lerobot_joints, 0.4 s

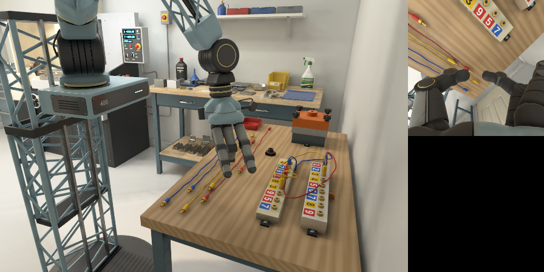R joints 45 38 45 127 119 -31 -75, 591 -79 1023, 11 -4 -99, 53 -84 9, 25, tips 0 -25 158, 30 125 157, 0 23 160, -30 122 159. Torso joints 649. Base. Camera 775 -762 1350, -32 88 -35, 94 34 0
{"j1.pos": 45.1, "j2.pos": 38.1, "j3.pos": 44.8, "j4.pos": 127.3, "j5.pos": 118.6, "j6.pos": -31.4, "j7.pos": -75.2, "grip.pos": 16, "thumb_x.pos": 0.0, "thumb_y.pos": -24.9, "thumb_z.pos": 158.2, "index_x.pos": 30.3, "index_y.pos": 124.6, "index_z.pos": 157.0, "middle_x.pos": 0.0, "middle_y.pos": 23.0, "middle_z.pos": 160.0, "ring_x.pos": -30.3, "ring_y.pos": 122.2, "ring_z.pos": 159.2, "t1.pos": 649.2, "forward.pos": 0.0, "left.pos": 0.0, "turn_left.pos": 0.0}

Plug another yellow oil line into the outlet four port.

{"j1.pos": 44.4, "j2.pos": 39.8, "j3.pos": 45.5, "j4.pos": 126.7, "j5.pos": 116.8, "j6.pos": -40.8, "j7.pos": -88.0, "grip.pos": 16, "thumb_x.pos": 0.0, "thumb_y.pos": -25.4, "thumb_z.pos": 158.4, "index_x.pos": 30.3, "index_y.pos": 124.9, "index_z.pos": 157.3, "middle_x.pos": 0.0, "middle_y.pos": 22.7, "middle_z.pos": 159.9, "ring_x.pos": -30.3, "ring_y.pos": 126.2, "ring_z.pos": 155.2, "t1.pos": 649.2, "forward.pos": 0.0, "left.pos": 0.0, "turn_left.pos": 0.0}
